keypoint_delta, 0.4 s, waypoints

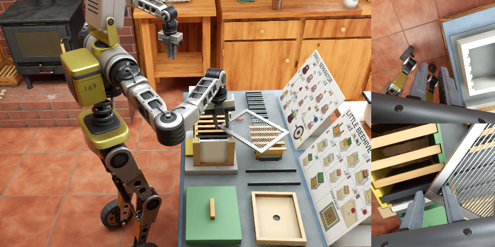R 107 850 1080, 14 99 -1, 99 -14 -2, 29. L -98 823 1602, 0 100 0, 87 0 -50, 18. Base. Camera 1877, -2 61 79, 100 4 0

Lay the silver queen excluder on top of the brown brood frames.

R442487598528496495466504479 L500500500 B500500500
